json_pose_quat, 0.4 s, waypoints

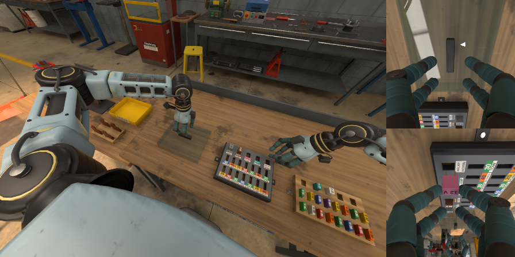R 476 -144 119, -3 45 -89, -100 -7 0, 20, tips 19 -18 131, 19 18 131, -19 15 130, -19 -14 130. L 424 241 113, 0 0 -100, 100 6 0, 38, tips 19 27 131, 19 -27 131, -19 -27 131, -19 27 131. Base. Camera 120 35 586, 54 29 -79, 47 -88 0
{"right": {"position": [0.476, -0.144, 0.119], "rotation": [0.158, -0.712, 0.663, 0.170], "gripper": 0.020, "thumb": [0.019, -0.018, 0.131], "index": [0.019, 0.018, 0.131], "middle": [-0.019, 0.015, 0.130], "ring": [-0.019, -0.014, 0.130]}, "left": {"position": [0.424, 0.241, 0.113], "rotation": [0.002, 0.685, 0.729, 0.001], "gripper": 0.038, "thumb": [0.019, 0.027, 0.131], "index": [0.019, -0.027, 0.131], "middle": [-0.019, -0.027, 0.131], "ring": [-0.019, 0.027, 0.131]}, "base": [0.000, 0.000, 0.000]}

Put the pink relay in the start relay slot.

{"right": {"position": [0.475, -0.051, 0.103], "rotation": [0.161, -0.710, 0.663, 0.172], "gripper": 0.005, "thumb": [0.019, -0.016, 0.131], "index": [0.019, 0.015, 0.130]}, "left": {"thumb": [0.019, 0.027, 0.130]}}
